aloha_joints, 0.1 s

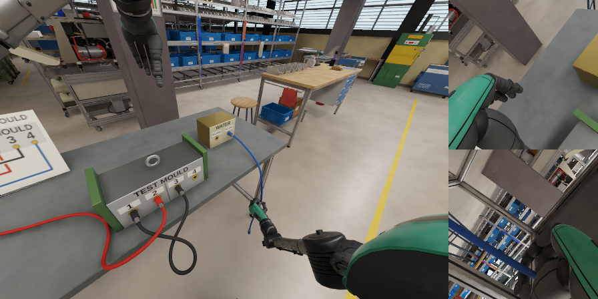R joints 30 25 -84 25 -87 -61 88, 509 -409 589, 71 -70 -7, 71 71 -1, 0, tips 17 40 106, 20 48 107, 6 45 63, -10 43 56, -22 42 51. L joints 108 4 -62 59 55 -97 47, 613 -20 1209, 0 0 -100, -100 0 0, 96, tips 15 12 123, 21 -106 124, 4 -106 125, -13 -107 122, -28 -104 102. Torso joints 249. Base. Camera 137 -31 1314, 73 -29 -62, -34 -94 4
[1.893, 0.074, -1.084, 1.038, 0.961, -1.695, 0.815, 1.00, 0.015, 0.012, 0.123, 0.021, -0.106, 0.124, 0.004, -0.106, 0.125, -0.013, -0.107, 0.122, -0.028, -0.104, 0.102, 0.526, 0.434, -1.457, 0.438, -1.516, -1.064, 1.537, 0.00, 0.017, 0.040, 0.106, 0.020, 0.048, 0.107, 0.006, 0.045, 0.063, -0.010, 0.043, 0.056, -0.022, 0.042, 0.051, 0.249, 0.000, 0.000, 0.000]

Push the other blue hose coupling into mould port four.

[1.894, 0.074, -1.084, 1.038, 0.961, -1.695, 0.814, 1.00, 0.015, 0.012, 0.123, 0.021, -0.106, 0.124, 0.004, -0.106, 0.125, -0.013, -0.107, 0.122, -0.028, -0.104, 0.102, 0.486, 0.429, -1.283, 0.440, -1.676, -1.036, 1.539, 0.00, 0.021, 0.061, 0.091, 0.025, 0.029, 0.090, 0.006, 0.045, 0.063, -0.011, 0.043, 0.055, -0.021, 0.041, 0.051, 0.248, 0.000, 0.000, 0.000]
